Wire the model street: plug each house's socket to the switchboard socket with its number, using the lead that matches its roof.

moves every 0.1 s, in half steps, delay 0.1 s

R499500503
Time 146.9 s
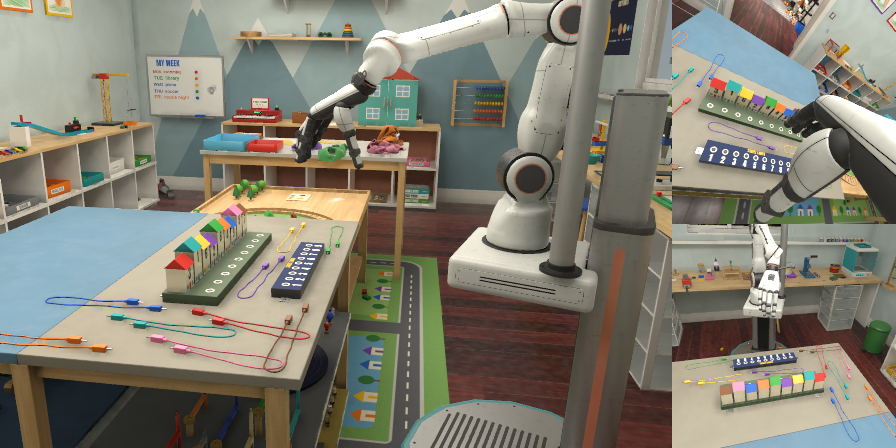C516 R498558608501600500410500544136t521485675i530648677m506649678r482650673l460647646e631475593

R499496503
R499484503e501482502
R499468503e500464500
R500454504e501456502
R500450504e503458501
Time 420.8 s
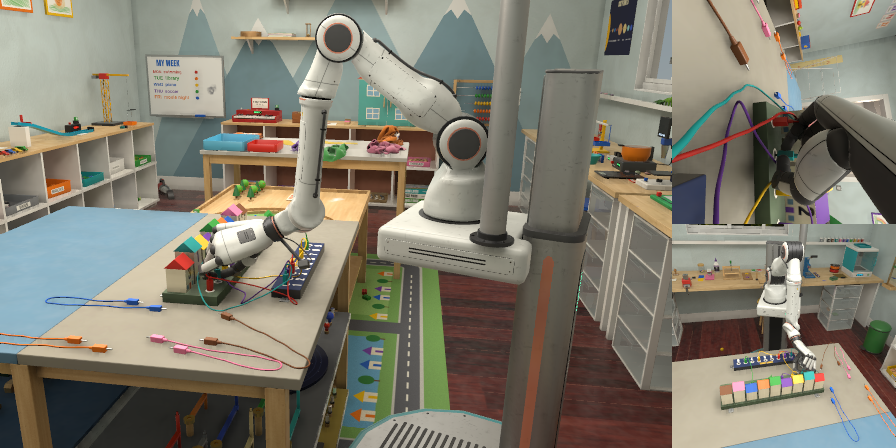C516 R427632590448572546423484438000t524551654i526580657m509564589r485561579l469559572e503487584

hold
hold
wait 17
R500504504502498499500
R500504504502496499500t502509496i502491495m500500502r500499502l501499501
R500504504500498500500t501502498i500499497m500499508l501499502
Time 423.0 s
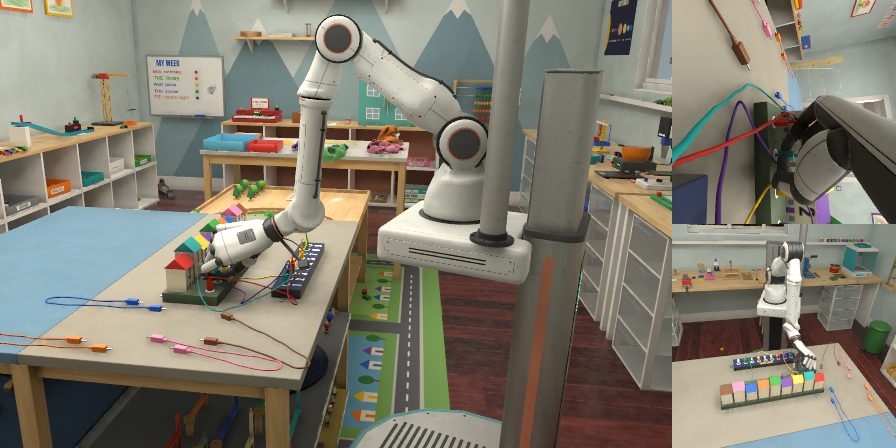C516 R427632590448572546424484437000t524551654i526580657m509564589r485561579l469559572e503487584

Rt501496500i500506499m500498512r501495509l502496508
R500500504500496500500t500494500i499507500m500499511r500498508l501498507
R498494505501492502500t501494501i499506501m500501506r500499506
R496490506501488502500i499504501m500500503r500500503l500500502
R496490506500488500500i500501500m499500503r500500503l500500502
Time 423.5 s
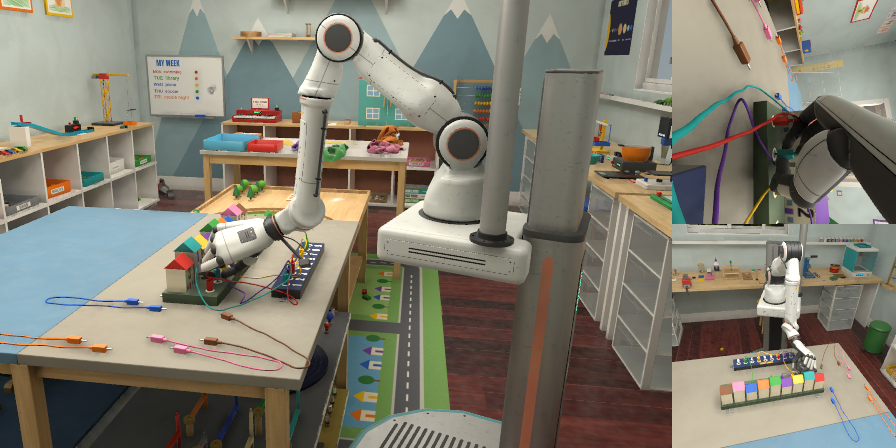C516 R427631590445571544426484434008t524546654i525588657m509562602r486558589l469556580e504486587

Rt500500501r500500503l500500502
Ri500499500m500500502r500500503l501500502
Rt500501500l501500502
Rm500500501r500499502l501500502
Rt499503500i500497500
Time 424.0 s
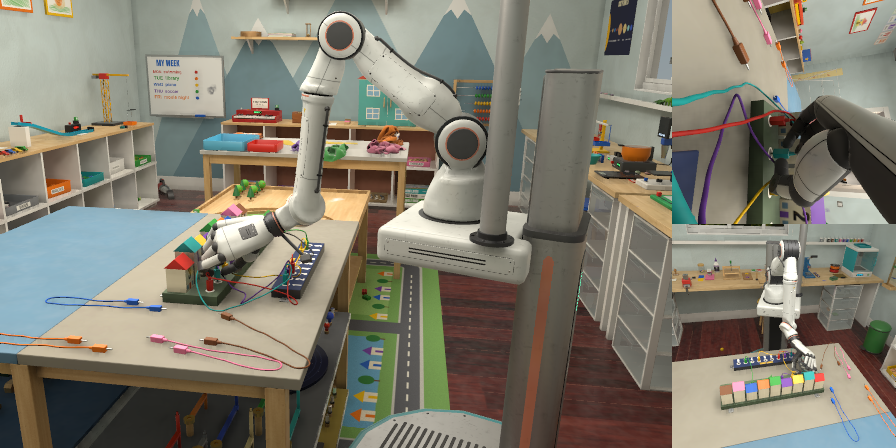C516 R426630590444571541429484431008t525546655i525588657m509561605r486557593l470556584e505485588

R500500504500498500500t500505500i501495500
Ri501495500
Rt500503500i501494500
Rt500503500i500499500
hold
Rt500503498i500494497
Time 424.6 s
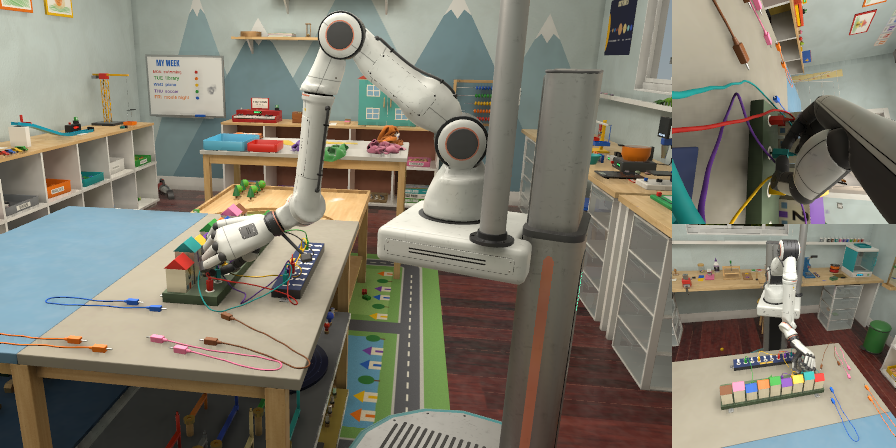C516 R426630590443571541430484431000t525551655i526583657m509562605r486557594l470556584e505485589

Rt502514492i503482491m500500496r500501497l500500497
Rt503524486i505473484r500500496l501500496
R498502501500502500500t504528483i506472482m500500495r500500496l501501496
Rm500500495r500500496l501501496
Rt504529483i505472482r500500496l501501497
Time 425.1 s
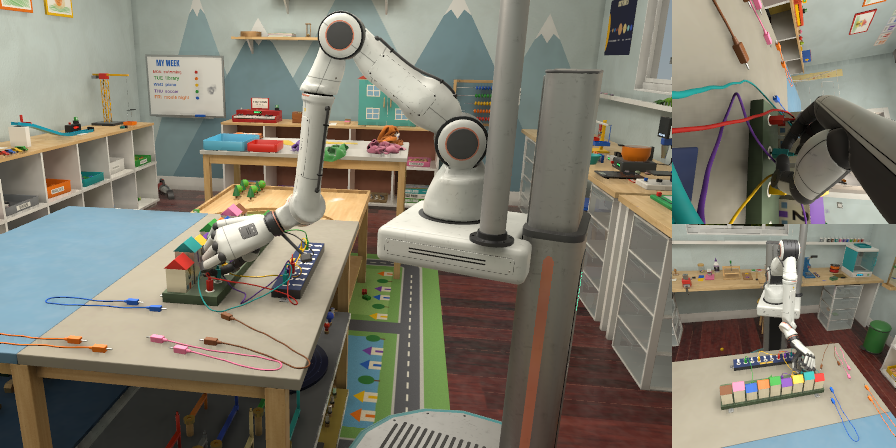C516 R426630590444571542429484431000t525552654i526580656m509562599r486557589l470557580e505485588

Rm500500496r500501496l501501497
Rm500500496r500501496l500501497
hold
R501504502m500500496r499501496l500501497
R501502502498500501500i506472481m500501496r499501496l500501497
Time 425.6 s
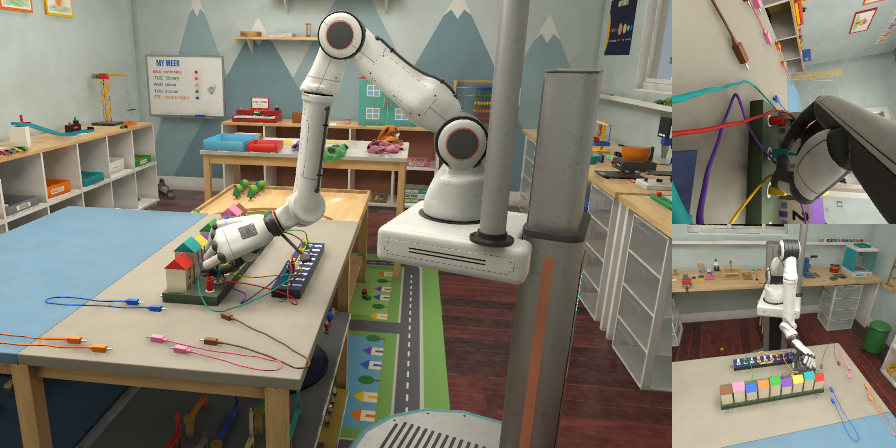C516 R426629590444571542429484431000t525552655i526580657m509562594r486558584l470558576e505485588

R502502504496500502500
R500506504496500502500t505530482m500502498r500502498l500501498
R499512503
R501516502
R501518502
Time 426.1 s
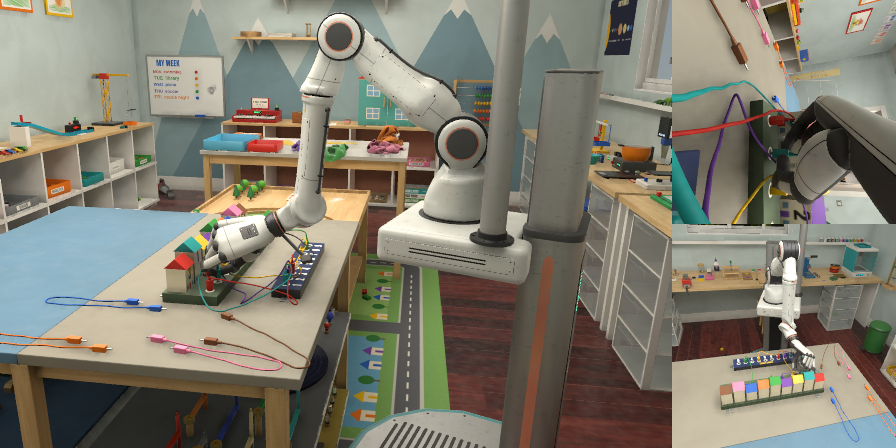C516 R426630590443571540429482432000t524552655i526580657m509564590r486560580l469560572e504486589

R501522502
R501524502
R502524504
R502528504
hold
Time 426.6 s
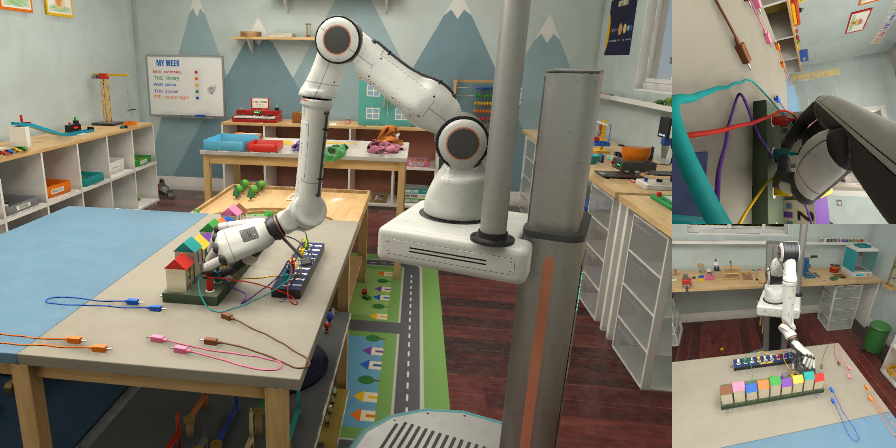C516 R427632590443571540429482432000t522553653i526580657m509564590r486560580l469560572e503488589

hold
R500520504t507528485m500500499r499501499
R500518504
hold
hold
R500508504
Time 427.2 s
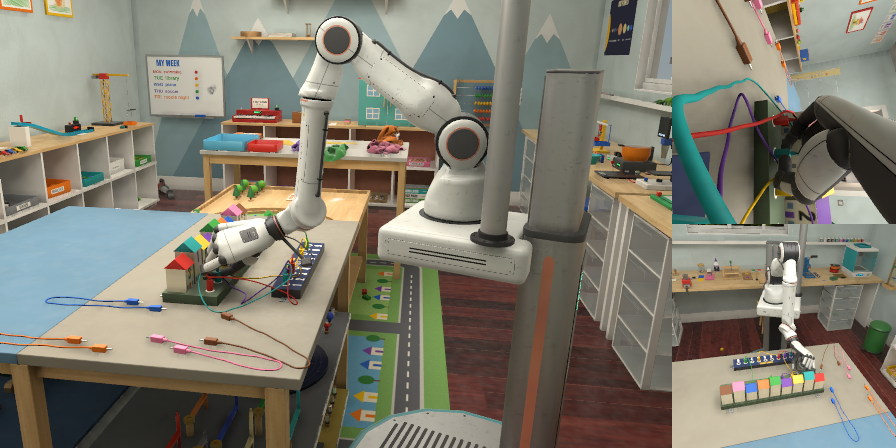C516 R427632590443572540429482432000t522553653i526581657m509564589r485561579l469560572e503487589

R500500504
R500498504
hold
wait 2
R499498503
hold
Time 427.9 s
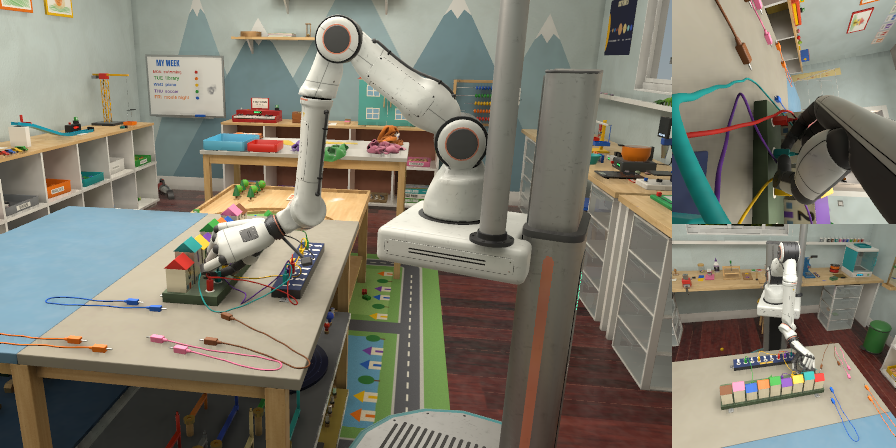C516 R427631590443572540429482432000t523553654i526580657m509564589r485561579l469560572e503487589

hold
hold
R500496504
hold
R499496503t506529482i507471480
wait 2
R500500504499498503500t505526485i506474483m500500501r500500501l501499501
R500504504t503514492i503487491m500499507r501497504l502497504
Rt502498499i500502498m500497511r500498508l501498507
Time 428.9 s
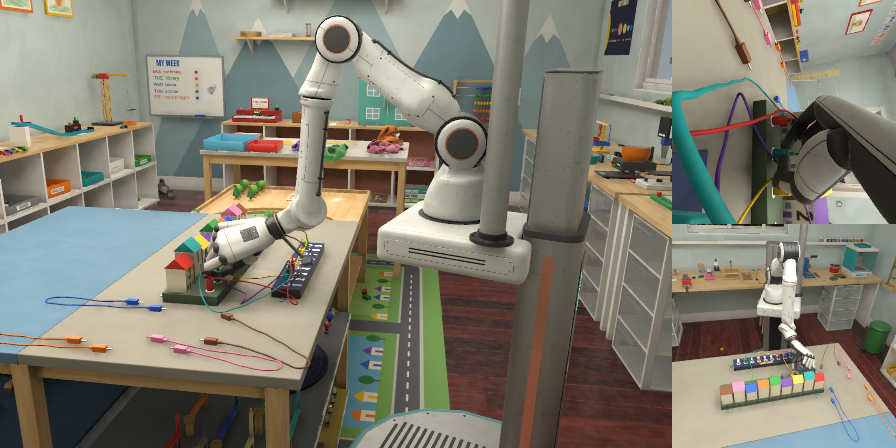C516 R427631590442571540430481431000t523553654i526580657m509563591r486560581l469558573e503487589

R499504503499500498500t501493500i499508499m500499509r500498512l501498507
R501502502t501491501i498508500r500499509l500499505
R503494501t501492502i499507501m500500503r500499506
R507472497499498503500t500497501i499502501m500500503l500500502
R511446491500496504500m500500503l500500502
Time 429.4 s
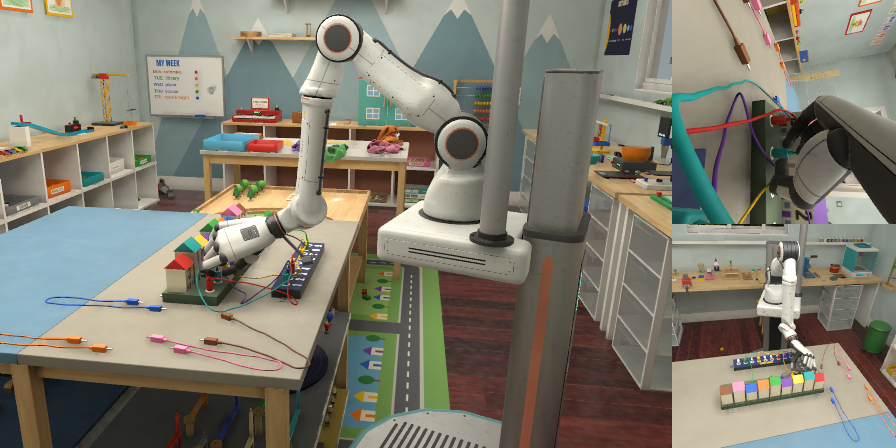C516 R427628590442571540430481431011t525544655i525589657m509561601r486557593l469556581e505485589

R515422485499492507500t500502500i500499500m500500503r500500501l501500502
R515408480498484510500m500500503l501500502
R513414479497474512500m500500503
R509428481498466510500l500499502
R507444482497460508500
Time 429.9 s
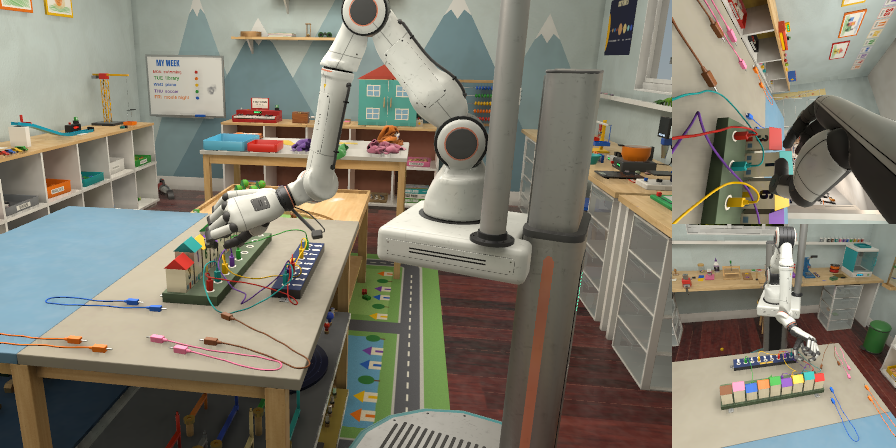C516 R431606583429565527446475420008t525545655i525589657m509561605r486557594l470556584e520470591

R506454480499458507500
R506462480502456505500
R505466478504454505500
R505472478507452506500
R505478478511450504500
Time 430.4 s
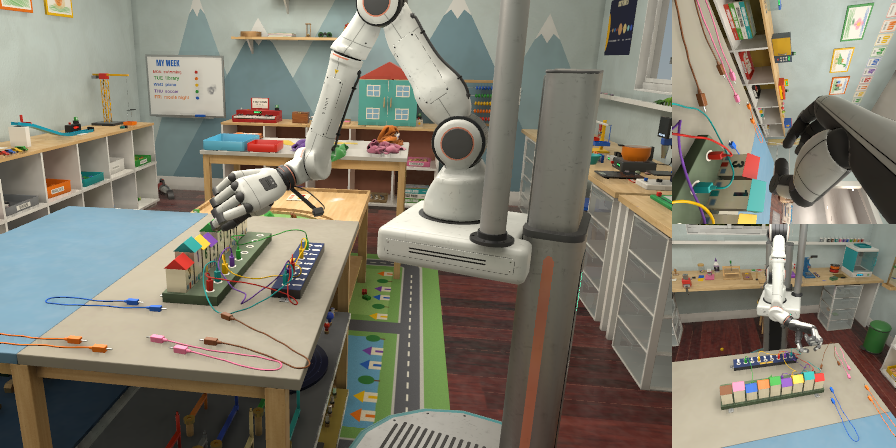C516 R432594575420560499484477404008t525545655i525589657m509561605r486557594l469555585e527467596

R503482477516448502500
R503486477520446500500
R503492477522446499500
R502496479523448498500
R502498479525448498500
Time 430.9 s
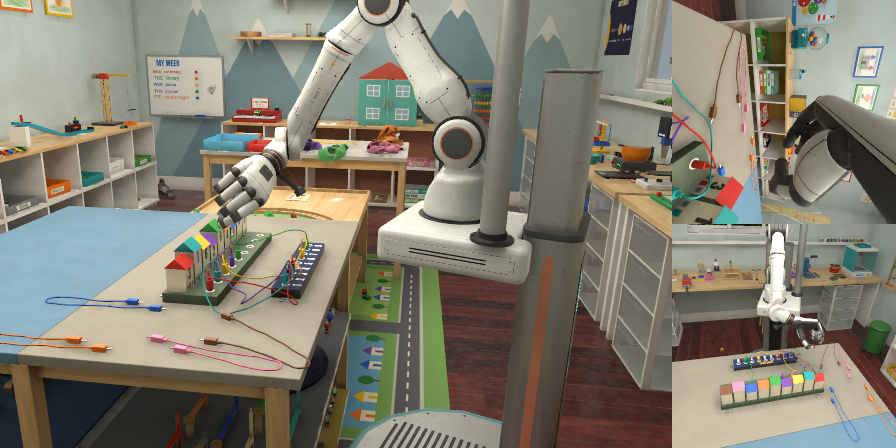C516 R434590566427562473531495405008t525545655i525589657m509561605r486557594l469555585e527467595

R501500478528448499500
R502504479530450498500
R502506479531452497500
R502510479534452498500
R502512479534454498500
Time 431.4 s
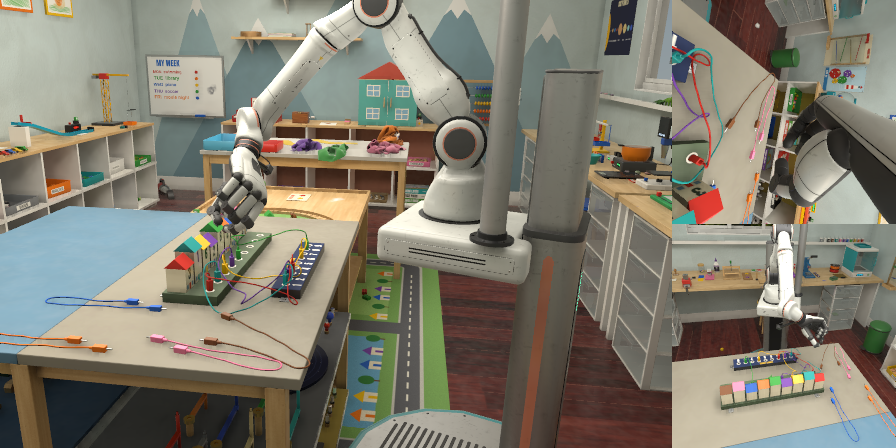C516 R437592559445574461573521435008t525545655i525589657m509561605r486557594l469555585e523468589

R502512479534454498500
R502514479537454499500
R502518479539456498500
R501520478539456498500
R502522479539458498500
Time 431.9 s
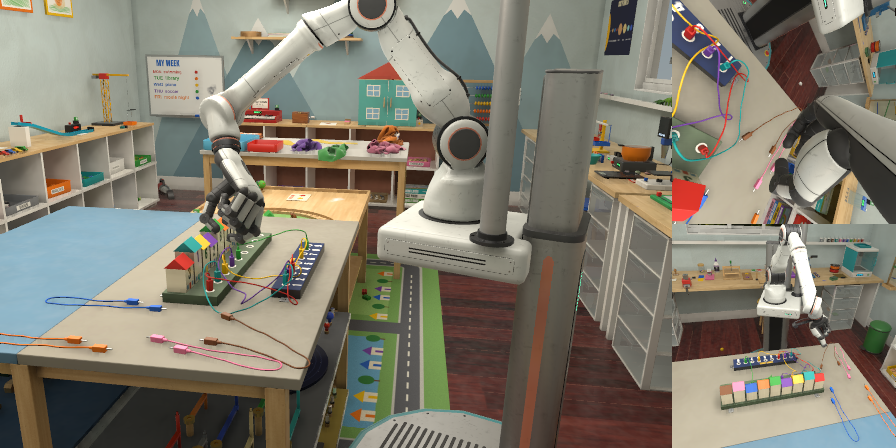C516 R439596553460586469592535480008t525545655i525589657m509561605r486557594l469555585e519470579

R502524479539458500500
R503528481541458499500
R503530481539460500500
R503534481540458502500
R504534481542458501500
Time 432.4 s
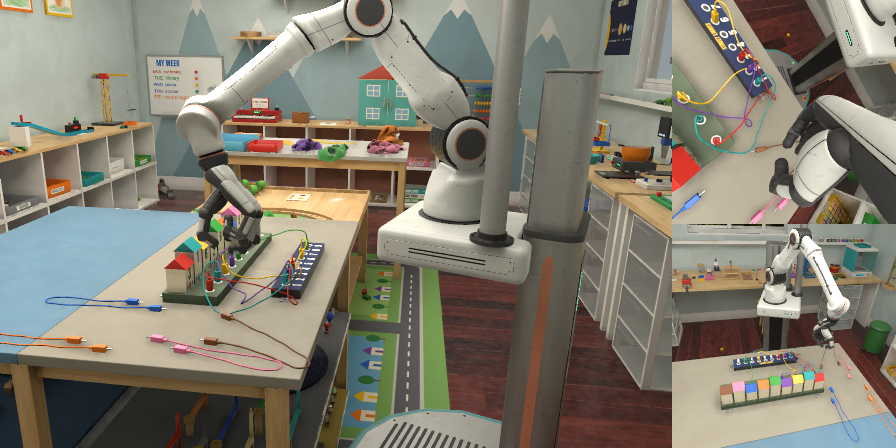C516 R440603550468594486590534525008t525545655i525589657m509561605r486557594l469555585e516474566

R505538482542460501500
R503542483540460502500
R504548485540458502500
R504550485540460502500
R505556487540460502500
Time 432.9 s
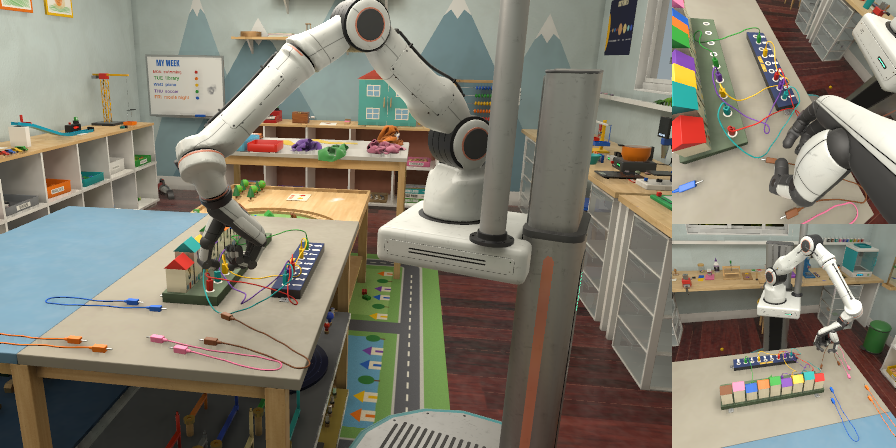C516 R441614546468594510572517568008t525545655i525589657m509561605r486557594l469555585e512483550

R506564489538460501500
R505574491527474497500
R503580492514490496500
R501570497505498496500
R500548500501500497500
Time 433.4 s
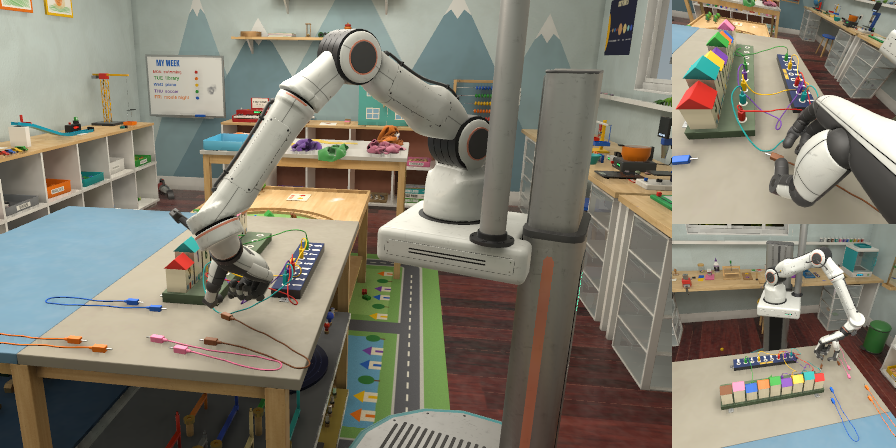C516 R442632544467592523557500582008t525545655i525589657m509561605r486557594l469555585e507499538

R501522502
R501508502
hold
hold
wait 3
R502500504
